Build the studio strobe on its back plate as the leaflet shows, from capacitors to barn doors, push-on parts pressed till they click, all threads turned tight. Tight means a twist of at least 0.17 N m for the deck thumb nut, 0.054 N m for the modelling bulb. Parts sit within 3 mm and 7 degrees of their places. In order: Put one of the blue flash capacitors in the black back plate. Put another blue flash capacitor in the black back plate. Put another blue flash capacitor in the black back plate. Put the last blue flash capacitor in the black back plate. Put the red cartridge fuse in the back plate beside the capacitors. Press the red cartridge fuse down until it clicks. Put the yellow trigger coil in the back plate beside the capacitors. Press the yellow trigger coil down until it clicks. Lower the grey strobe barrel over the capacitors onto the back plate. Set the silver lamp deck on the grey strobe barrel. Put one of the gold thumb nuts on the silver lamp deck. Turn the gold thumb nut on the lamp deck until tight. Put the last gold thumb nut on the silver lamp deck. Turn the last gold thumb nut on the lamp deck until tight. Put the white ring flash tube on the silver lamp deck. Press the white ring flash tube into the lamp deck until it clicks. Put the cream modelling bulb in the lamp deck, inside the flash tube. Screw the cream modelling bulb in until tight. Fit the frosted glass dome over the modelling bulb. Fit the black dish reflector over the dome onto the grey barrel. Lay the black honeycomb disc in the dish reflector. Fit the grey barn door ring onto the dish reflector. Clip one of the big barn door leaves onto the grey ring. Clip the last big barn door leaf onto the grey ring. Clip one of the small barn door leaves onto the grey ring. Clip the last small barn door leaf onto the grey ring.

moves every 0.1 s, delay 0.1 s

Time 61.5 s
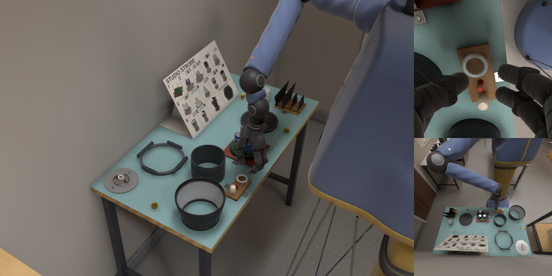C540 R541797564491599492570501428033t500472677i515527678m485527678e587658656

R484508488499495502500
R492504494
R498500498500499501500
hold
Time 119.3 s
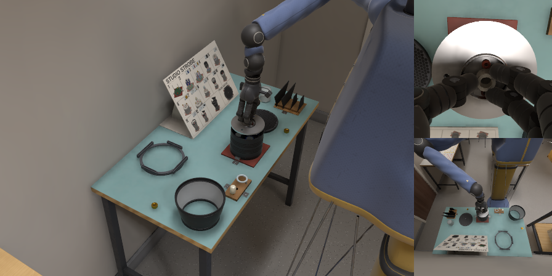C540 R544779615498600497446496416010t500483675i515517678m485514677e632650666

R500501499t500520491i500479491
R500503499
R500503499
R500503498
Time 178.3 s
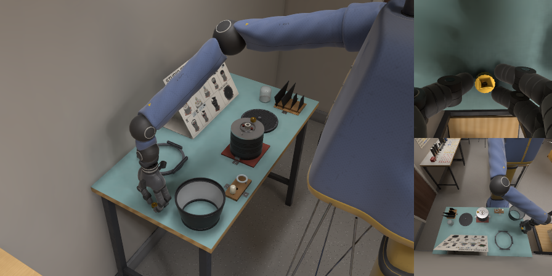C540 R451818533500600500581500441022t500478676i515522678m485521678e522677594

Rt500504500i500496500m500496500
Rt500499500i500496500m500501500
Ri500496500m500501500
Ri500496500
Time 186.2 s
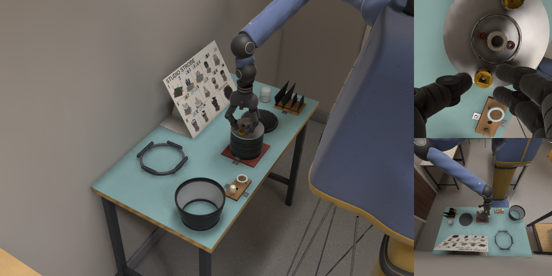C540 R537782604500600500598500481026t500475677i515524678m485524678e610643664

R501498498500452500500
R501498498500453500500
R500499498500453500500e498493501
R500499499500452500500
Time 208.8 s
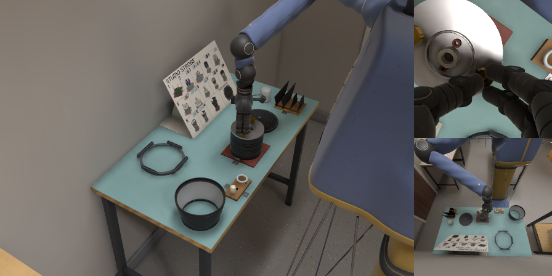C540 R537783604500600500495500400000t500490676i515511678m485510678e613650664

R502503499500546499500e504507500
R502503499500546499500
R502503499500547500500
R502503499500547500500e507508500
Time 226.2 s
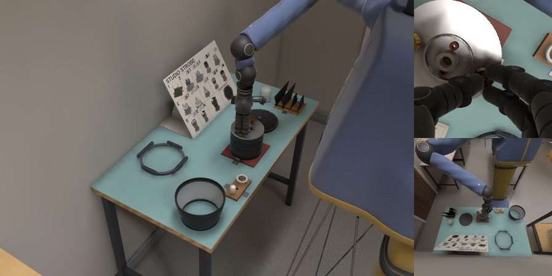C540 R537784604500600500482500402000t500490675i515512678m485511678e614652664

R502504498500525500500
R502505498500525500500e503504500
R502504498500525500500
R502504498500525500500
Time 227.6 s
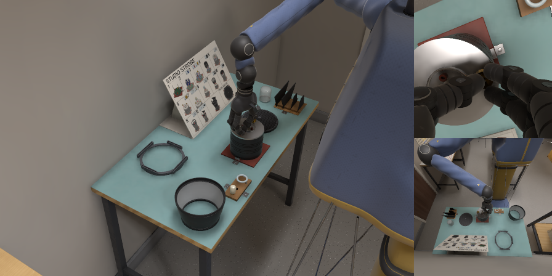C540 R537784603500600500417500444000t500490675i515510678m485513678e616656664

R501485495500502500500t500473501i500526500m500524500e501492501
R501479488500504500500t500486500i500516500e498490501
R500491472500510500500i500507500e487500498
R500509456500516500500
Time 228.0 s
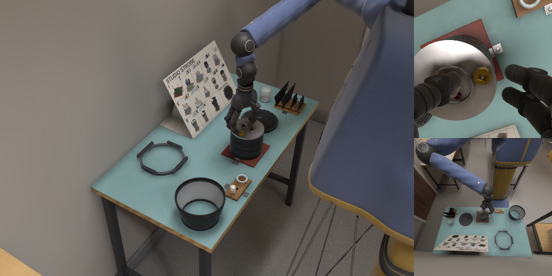C540 R537778602500600500415500447054t500460677i515537678m485537678e615653664

R499519449500518499500
R499523449500519499500
R500525450500519500500
R501527452500518501500e470529483
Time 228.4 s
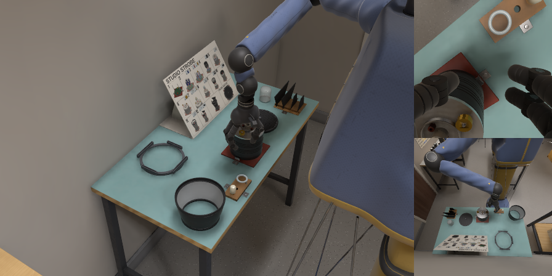C540 R537786581501600500404501472058t500459677i515539678m485539678e601663659

R501529463500513501500
R500530476500508500500
R501526488500504500500
R501519495
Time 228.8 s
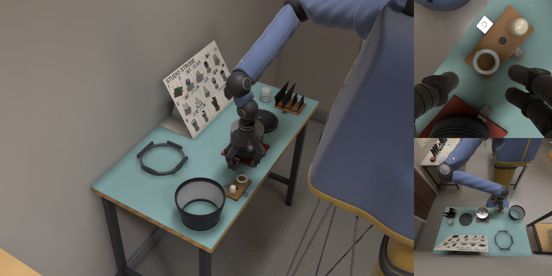C540 R537799565501600500400501492058t500459677i515539678m485539678e589675652

R501509499
hold
hold
hold
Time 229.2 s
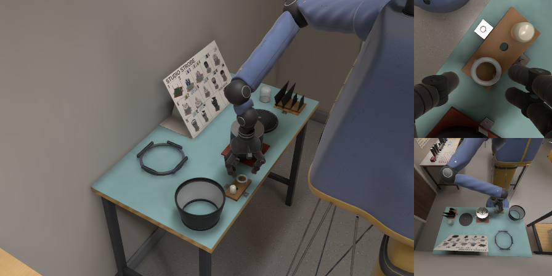C540 R537804564500600500400500493058t500459677i515539678m485539678e589679651

R499510498
R499520498500501500500
R500521499e503510497
R500516499
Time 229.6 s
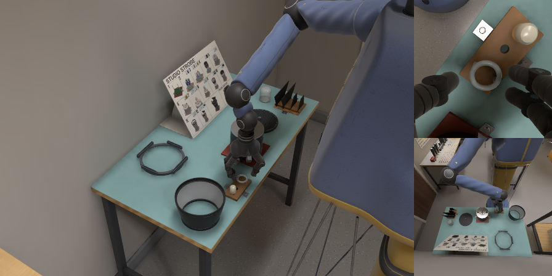C540 R537808564500600500400500493058t500459677i515539678m485539678e589682650

R500509499
hold
hold
hold
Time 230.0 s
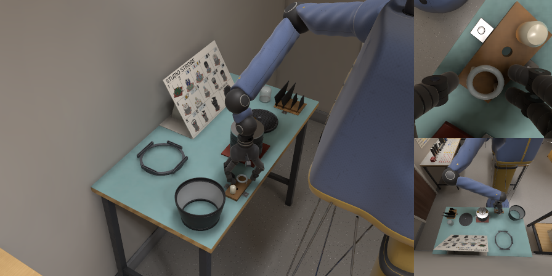C540 R537814564500600500400500494058t500459677i515539678m485539678e590684649

Rt500504500i500496500m500496500
Rt500505500i500495500
Rt500505500m500495500
Rt500505500i500495500m500495500
Rt500505500i500495500m500496500
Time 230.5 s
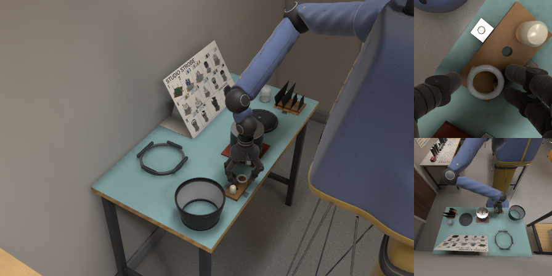C540 R537814564500600500400500494051t500463677i515536678m485537678e590684649

Rt500506500i500495500m500496500
Rt500506500i500495500m500496500
Rt500506500i500495500m500496500
Rt500502499i500499500m500499500
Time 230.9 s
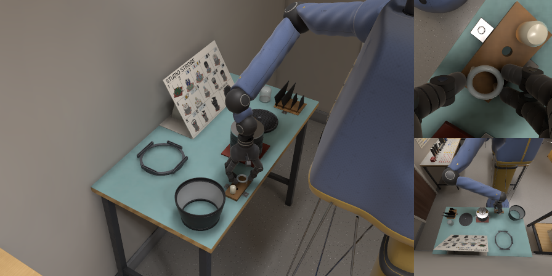C540 R537814564500600500400500494040t500469677i515531678m485532678e590684649

Rt500505498i500497499m500498499
Rt500508497i500494498m500495498
Rt500510497i500493498m500493498
Rt500509498
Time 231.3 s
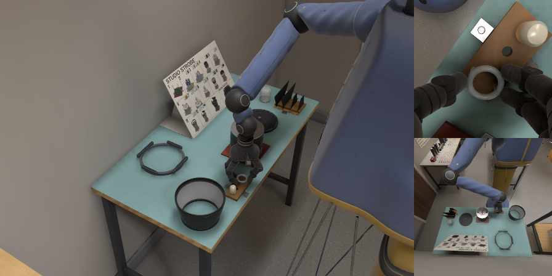C540 R537814564500600500400500494038t500470676i515530678m485531678e590684649

Ri500493498
hold
hold
R500487498
R500472498
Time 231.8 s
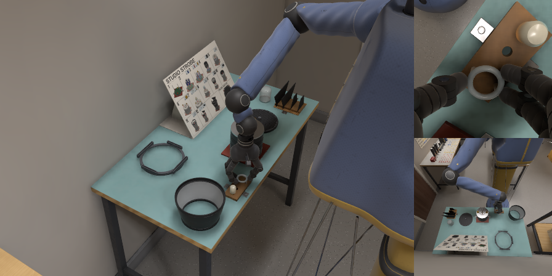C540 R537814564500600500400500494038t500470677i515530678m485531677e590684649

R500458500e500477509
R501451503e501469512
R503452516500500500500e514466516
R505458530500499500500
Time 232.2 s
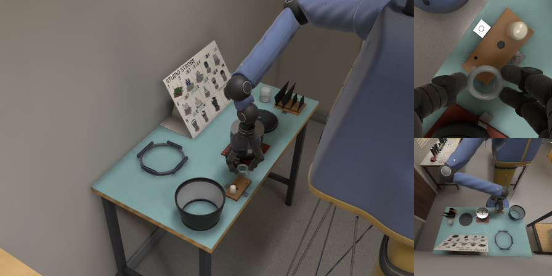C540 R537797565499600500400499494038t500470677i515530678m485531677e589675652

R508467542500499500500
R508474548
R509478550500500500500e549474516
R508478550500499501500e549474513
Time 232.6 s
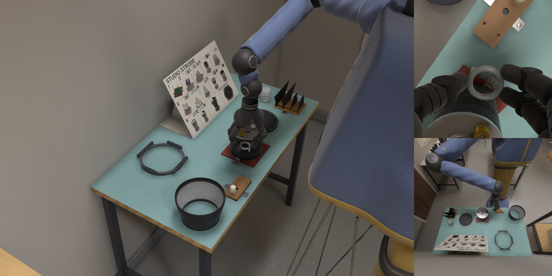C540 R540782582499600500400499493038t500470677i515530678m485531677e606662661

R508478549
R508481548501500501500
R507493541501500501500
R506507532
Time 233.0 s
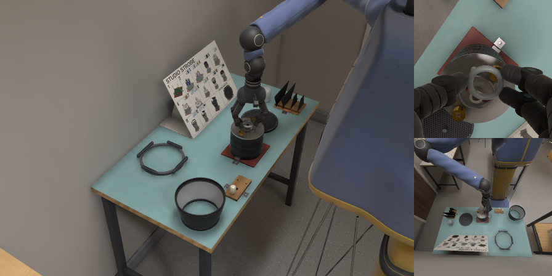C540 R543774605497600500400497492038t500470677i515530678m485531677e627652666

R503514517
R500514504
R500508499e501502500
R501502498
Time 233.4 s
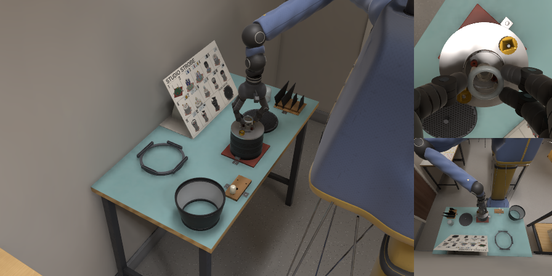C540 R544779615497600500400497492038t500470677i515530678m485531677e633653666

hold
hold
R500498497501500500500
R500499496
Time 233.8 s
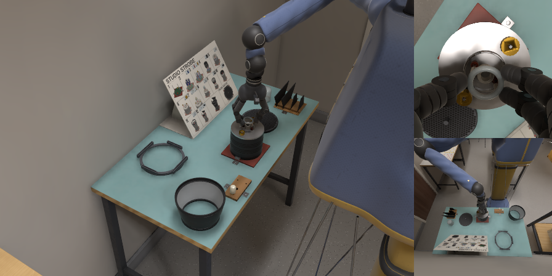C540 R545780614497600500400497492038t500470677i515530678m485531677e633653666

R499499497501500500500
R500498498
hold
hold
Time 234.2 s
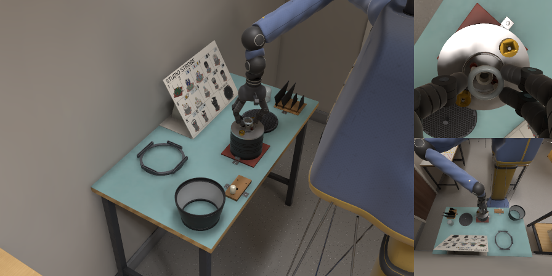C540 R544780614497600501400497492038t500470677i515530678m485531677e632653666

hold
R500501499500500499500
R500503499
R500503498501501499500
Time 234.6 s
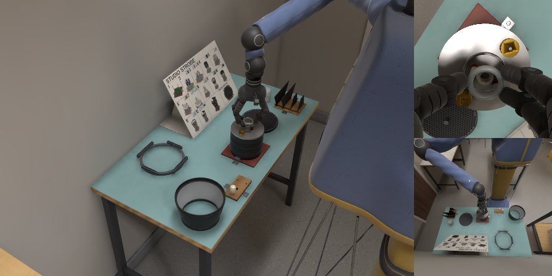C540 R544780614498600501400498492038t500470677i515530678m485531677e631653666

R501503498
R501503498500500500500
R500503499
R500501499
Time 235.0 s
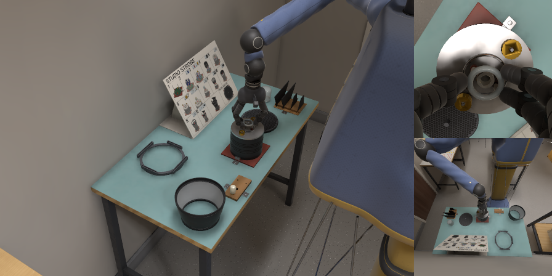C540 R544782614498600501400498493038t500471677i515530678m485531677e630654666

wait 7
Rt500505498i500496499m500496499
Rt500501500i500499500m500499500
Rt500499500i500501500m500501500
Rt500497500i500503500m500503500
Rt500496500i500504500m500504500
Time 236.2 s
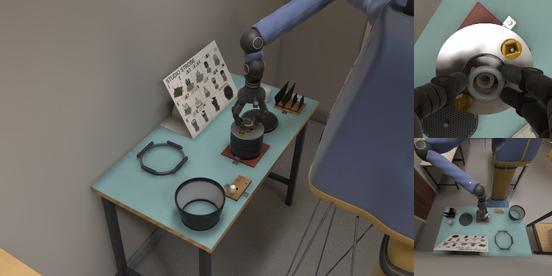C540 R544783614498600501400498492040t500469677i515531678m485532678e630655666

hold
Rt500496500
Rm500499500
R500495498m500499500
R500490498500500499500
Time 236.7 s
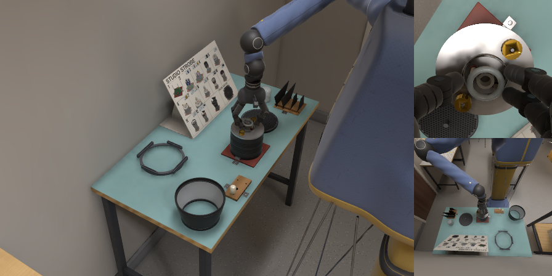C540 R544783614498600501400498492048t500464677i515534678m485535678e630655666

R500488499499500499500
R499489500499500499500
R499492500
hold
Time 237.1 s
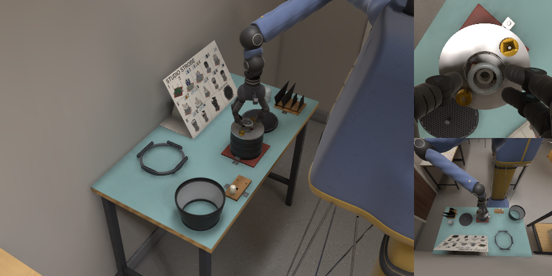C540 R544779614499600500400499493049t500464677i515534678m485535678e630653666

hold
hold
Rt500508500i500493500m500493500
Rt500512500i500489500m500489500
Rt500504500i500498500m500497500
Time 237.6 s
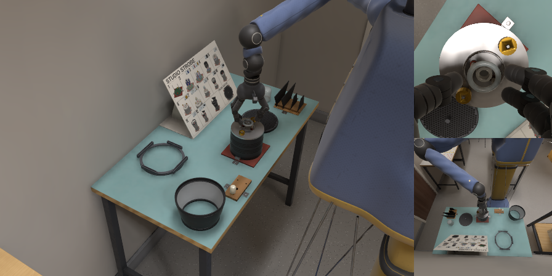C540 R544778614500600500400500493047t500465677i515534678m485534678e630653666

Rt500507498i500494499m500494499
Rt500503500i500498500m500498500
Rt500507498i500495499m500495499
Rt500516494i500487496m500488496
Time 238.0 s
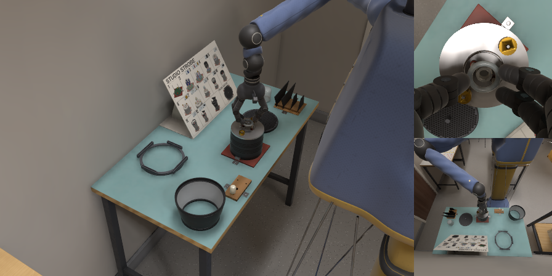C540 R544778614500600500400500493030t500474676i515526678m485526677e630653666

Rt500500501i500499501m500499501
Rt500502500i500497500m500498500
Rt500491504i500505503m500504503
Ri500502501
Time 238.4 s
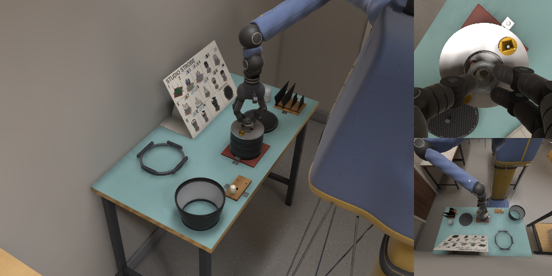C540 R544778614500600500400500493016t500482674i515520677m485520676e630653666

R499501498
R499503498
R500503499
R501505499i500501500
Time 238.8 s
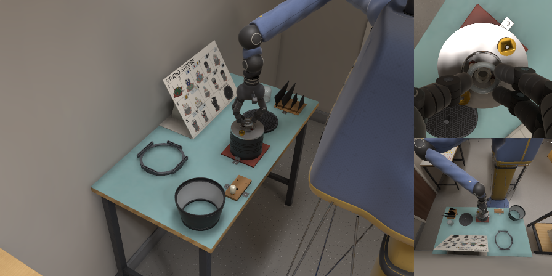C540 R543779614499600500400499492025t500476676i515522678m485523678e630653666

R501507499
R501507499i500502501
Rt500501500m500502501
Ri500504502
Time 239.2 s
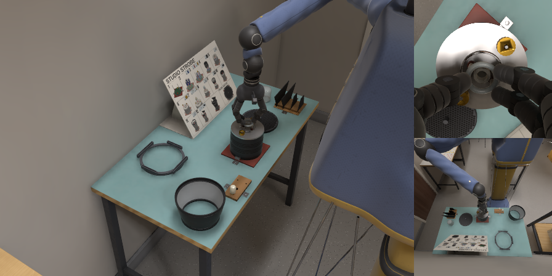C540 R543779614499600500400499492024t500475677i515521677m485521677e630654666

Rm500503502
Ri500505502m500504502
R502504499t500494500i500513502m500512502
R502499499t500493500i500515503m500513503
R499492497500497499500t500492500i500516503m500514503
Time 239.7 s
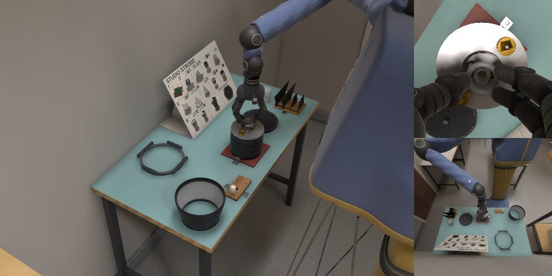C540 R543779614499600500400499492029t500473677i515524677m485524677e630654666

R493484495500491499500t500497500i500506501m500505501
R487482491500482499500t500501500i500498499m500498499
R480488487500472500500t500501500i500495499e475493498
R474495485500465500500t500501500i500495499
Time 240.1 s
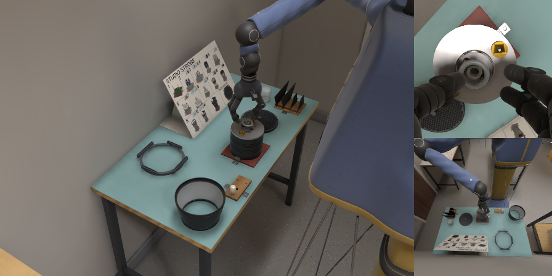C540 R539774612499600500404499472042t500468677i515533679m485532679e627652666

R472498486501462500500
R473499487501462500500
R474499486500462500500m500499500e470496495
R474498485500462500500
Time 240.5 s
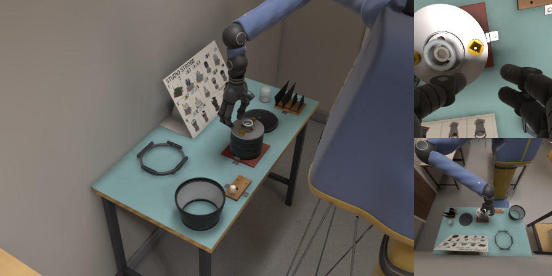C540 R527774606500600500436500423039t500469677i515530678m485531678e612651664

R473498485500463500500
R473499485500462500500
R473499485500462501500e470496491
R473499485500462501500
